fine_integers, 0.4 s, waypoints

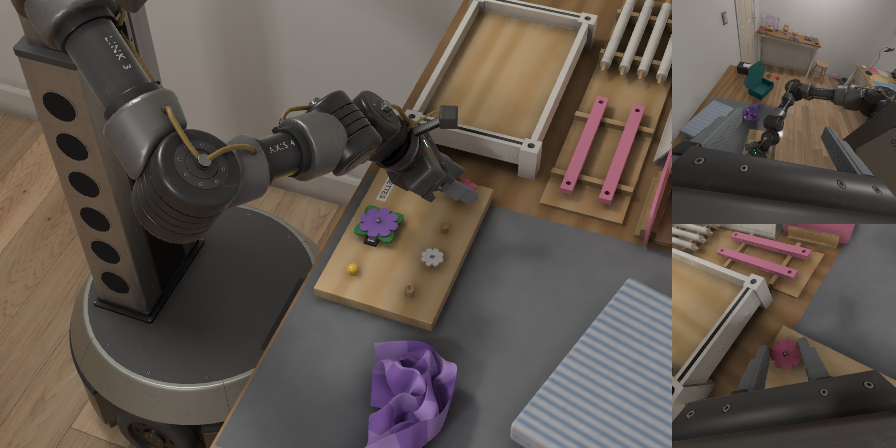R 562 -94 847, 52 44 -74, 64 -76 0, 41. L 453 -2 1402, -4 -89 -45, -100 6 -2, 110. Camera 888 -1158 1994, -30 60 -74, 92 39 -5
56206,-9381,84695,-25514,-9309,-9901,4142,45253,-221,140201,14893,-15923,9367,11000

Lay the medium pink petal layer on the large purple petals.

54703,-11077,86439,-24962,-10191,-9699,3042,45255,-211,140202,14888,-15924,9368,11000
